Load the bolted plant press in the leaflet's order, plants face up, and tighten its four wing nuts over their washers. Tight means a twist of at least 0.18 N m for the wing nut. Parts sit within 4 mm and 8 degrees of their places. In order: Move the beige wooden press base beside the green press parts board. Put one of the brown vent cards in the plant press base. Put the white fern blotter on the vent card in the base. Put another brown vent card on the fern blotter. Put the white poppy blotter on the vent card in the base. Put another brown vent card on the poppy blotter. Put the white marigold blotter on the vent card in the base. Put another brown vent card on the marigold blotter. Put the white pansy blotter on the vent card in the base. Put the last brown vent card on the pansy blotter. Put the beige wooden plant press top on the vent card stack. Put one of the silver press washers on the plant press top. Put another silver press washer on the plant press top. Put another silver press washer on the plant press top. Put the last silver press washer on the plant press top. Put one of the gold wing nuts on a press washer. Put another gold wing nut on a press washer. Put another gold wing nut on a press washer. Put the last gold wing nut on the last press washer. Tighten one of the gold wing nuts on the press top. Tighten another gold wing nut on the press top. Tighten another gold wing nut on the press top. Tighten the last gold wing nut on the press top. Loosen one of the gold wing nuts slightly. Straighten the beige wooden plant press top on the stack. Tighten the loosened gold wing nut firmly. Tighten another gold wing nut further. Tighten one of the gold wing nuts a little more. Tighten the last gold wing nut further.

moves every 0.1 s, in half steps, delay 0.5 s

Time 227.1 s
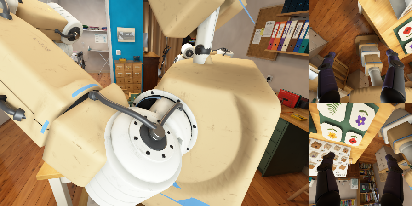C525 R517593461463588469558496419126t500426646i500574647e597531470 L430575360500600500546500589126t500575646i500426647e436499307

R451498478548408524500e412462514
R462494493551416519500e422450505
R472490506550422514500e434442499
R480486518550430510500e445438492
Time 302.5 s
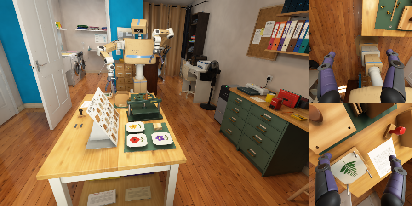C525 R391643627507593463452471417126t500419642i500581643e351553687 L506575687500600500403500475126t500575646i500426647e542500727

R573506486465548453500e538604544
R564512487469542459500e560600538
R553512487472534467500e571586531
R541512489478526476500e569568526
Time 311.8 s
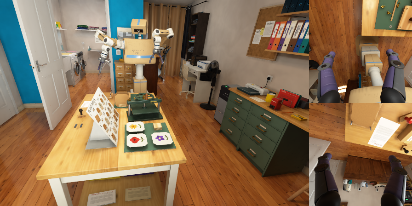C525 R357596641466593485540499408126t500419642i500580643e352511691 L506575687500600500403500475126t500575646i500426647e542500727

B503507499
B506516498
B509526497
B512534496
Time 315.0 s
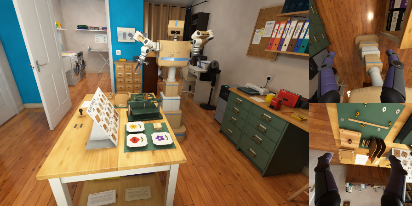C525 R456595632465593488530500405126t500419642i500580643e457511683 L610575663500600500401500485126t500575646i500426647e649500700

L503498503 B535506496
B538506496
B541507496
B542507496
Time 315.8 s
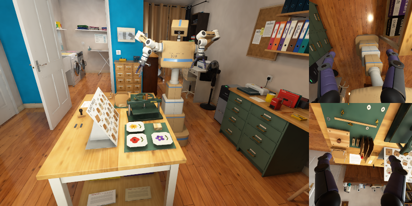C525 R462595611465593489529500404126t500419642i500580643e463511663 L616575639500600500401500487126t500575646i500426647e655500677

B547508495
B546507495
B547508495
B546508495
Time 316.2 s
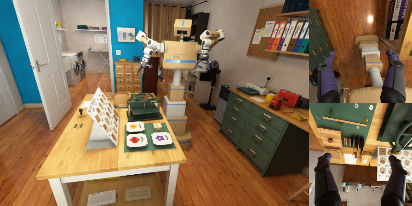C525 R466595594464593490527500404126t500419642i500580643e467511647 L620575621500600500401500488126t500575646i500426647e660500658

B544507496
B543507496
B540507496
B539506496
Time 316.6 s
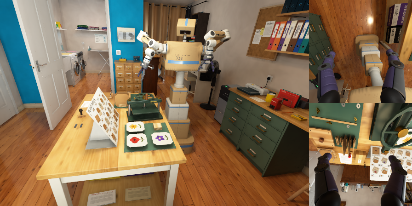C525 R470595578464593490526500403126t500419642i500580643e471511630 L624575602500600500401500489126t500575646i500426647e664499639

B536506496
B533505496
B530505497
B527504497
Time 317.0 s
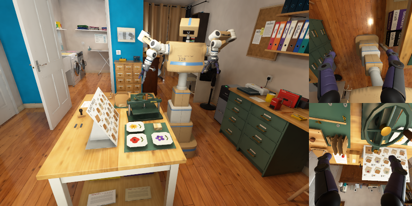C525 R473595562464593490525500403126t500419642i500580643e475511614 L628575584500600500400500491126t500575646i500426647e669499620

B522504497
B518503498
B515503499
B511502499
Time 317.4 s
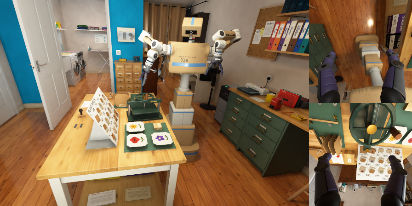C525 R476595549464593491524500403126t500419642i500580643e479511601 L630575569500600500400500492126t500575646i500426647e672499605

B507501499
R503496503
hold
hold
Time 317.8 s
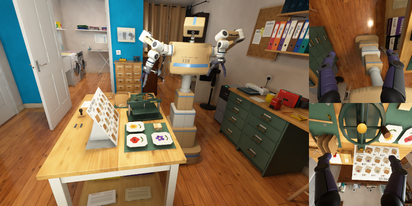C525 R477595540464593491523500403126t500419642i500580643e481511591 L632575560500600500400500492126t500575646i500426647e674499593

hold
hold
hold
hold
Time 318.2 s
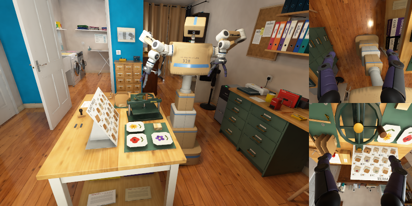C525 R477595539464593491523500403126t500419642i500580643e481511589 L632575558500600500400500492126t500575646i500426647e674499591

hold
hold
B502500500
B506500499
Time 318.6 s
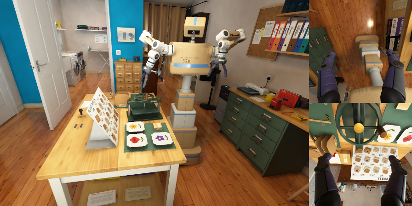C525 R477595539464593491523500403126t500419642i500580643e481511589 L632575558500600500400500493126t500575646i500426647e674499591

B510500499
B515501499
B519501498
B522501497
B527501497
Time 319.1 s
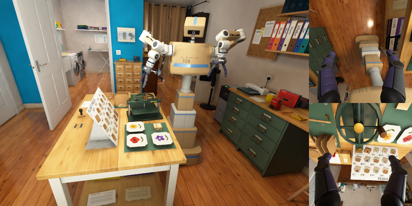C525 R477595539464593491523500403126t500419642i500580643e481511589 L632575558500600500400500493126t500575646i500426647e674499591

B530501497
B534501497
B537501496
B540501496
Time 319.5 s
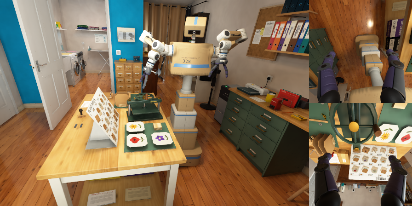C525 R478595533464593491523500403126t500419642i500580643e482511584 L633575552500600500400500493126t500575646i500426647e675500585

B542501496
B543501496
B544501495
B545501495
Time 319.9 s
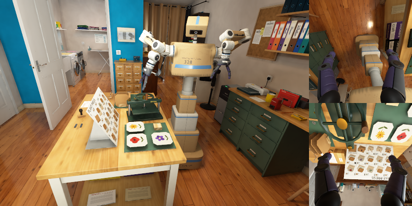C525 R478595521464593492522500402126t500419642i500580643e483511569 L633575538500600500400500494126t500575646i500426647e675500569

B546501495
B547502495
B547502495
B546501495
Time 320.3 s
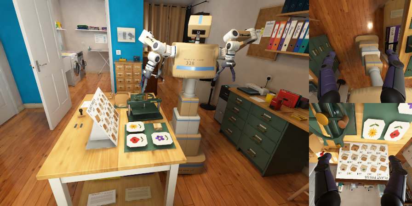C525 R478595505464593492520500402126t500419642i500580643e483511553 L633575520500600500400500495126t500575646i500426647e676500550

B544501496
B544501496
B542501495
B539501495
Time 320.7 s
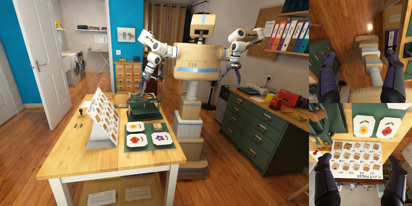C525 R478595491464593492519500402126t500419642i500580643e484511541 L633575504500600500400500496126t500575646i500426647e677499535

B537501496
B533501497
B530501497
B527501497
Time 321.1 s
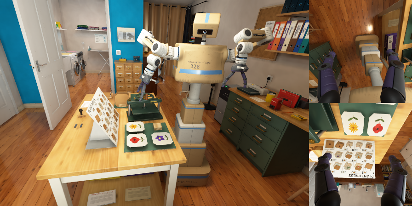C525 R477595472464593493518500402126t500419642i500580643e484511520 L633575483500600500400500498126t500575646i500426647e677499512

B523501498
B519501498
B514500498
B510500499
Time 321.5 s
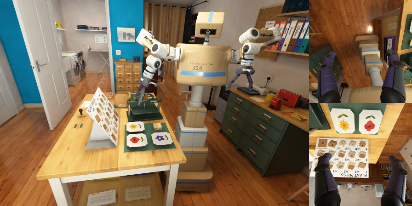C525 R477595460463593494517500401126t500419642i500580643e484511510 L633575469500600500400500499126t500575646i500426647e677499500

B506500500
hold
hold
hold
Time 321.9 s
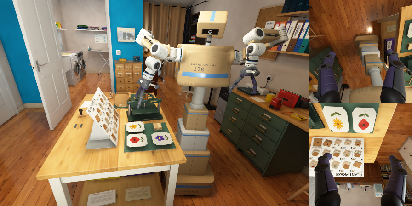C525 R477595451463593494516500401126t500419642i500580643e484511501 L633575459500600500400500499126t500575646i500426647e677499490

R504522502
R502552501
R502588501
R502612501
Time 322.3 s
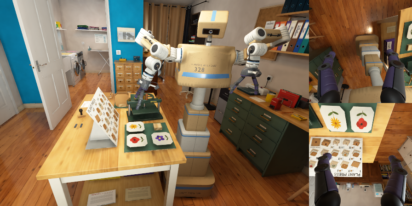C525 R477595448463593494516500401126t500419642i500580643e484510499 L633575456500600500400500500126t500575646i500426647e677499487

R504626502500498500500
R506628502e507594473
R504622500e506602481 Le496502498
R502618501e510602487
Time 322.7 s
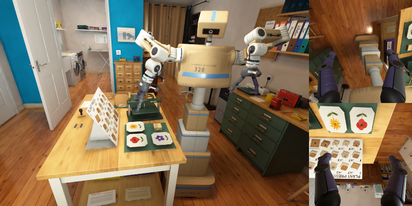C525 R477600448463593494516500401126t500419642i500580643e484513497 L633575456500600500400500500126t500575646i500426647e677499487

R502598501e515586489
R503580503e516568493
R504554502
R504530502
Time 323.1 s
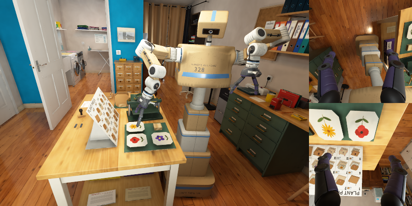C525 R477628448463593495516501401126t500419642i500580643e485534491 L633575456500600500400500500126t500575646i500426647e677500487

R501512503
R501502503
hold
hold
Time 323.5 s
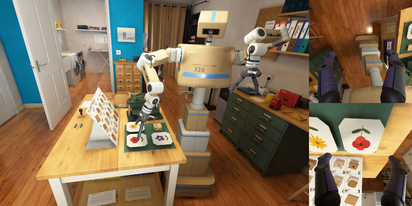C525 R477648448463593495516501401126t500419642i500580643e488548489 L633575456500600500400500500126t500575646i500426647e677500487

R503494503499500502500
hold
hold
hold
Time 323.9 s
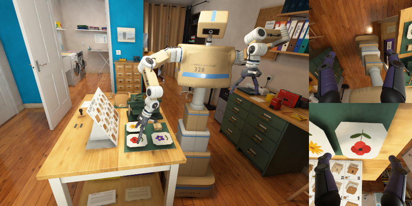C525 R477651448463593494517500401126t500419642i500580643e488549489 L633575456500600500400500500126t500575646i500426647e677500487

hold
hold
R502496501
hold
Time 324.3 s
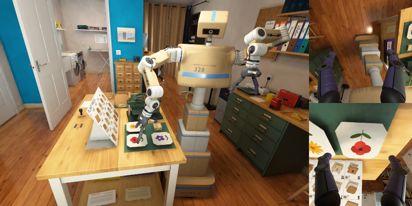C525 R477650448463593494517500401126t500419642i500580643e488549489 L633575456500600500400500500126t500575646i500426647e677500487

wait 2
R501512503
R501528503501500498500
R501540503
R501540503
R501534503
R501522503t500505503i500495503
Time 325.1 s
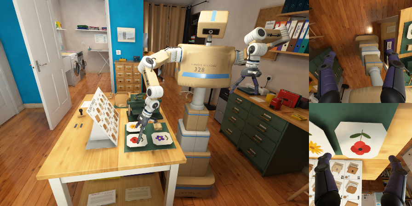C525 R477651447463593494517500401126t500419642i500580643e488549489 L633575456500600500400500500126t500575646i500426647e677500487

R503510503t500511504i500489504
R503500503t500511503i500489503
Rt500508501i500491501
Rt500498500i500496502
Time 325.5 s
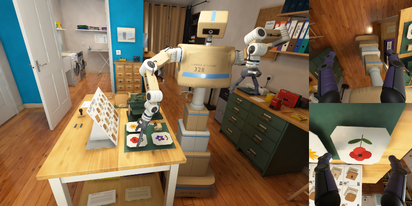C525 R477659447464593495516501401126t500419642i500580643e492556488 L633575456500600500400500500126t500575646i500426647e677500487

Ri500489504
Rt500504502i500482505
Rt500509503i500483504
Rt500513505i500485503
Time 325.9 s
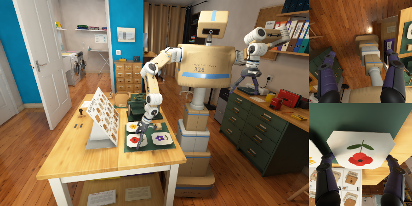C525 R477662447464593494517500401126t500428645i500572646e493557488 L633575456500600500400500500126t500575646i500426647e677500487

Rt500516506i500483502
Rt500515505
Rt500513504
hold
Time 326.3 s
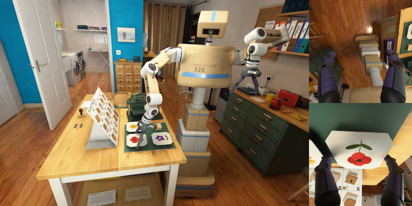C525 R477662447464593494517500401126t500424645i500567648e493557488 L633575456500600500400500500126t500575646i500426647e677500487

R501490503
R503474503
R505438504500502500500
R507402503500504500500
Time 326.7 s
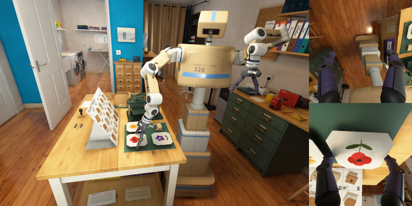C525 R477662447464593494517501401125t500426646i500567647e493557488 L633575456500600500400500500126t500575646i500426647e677500487

R509380504500504500500e474422506
R511368505500506500500
R511364505502508501500
R513366505502510501500e502422501
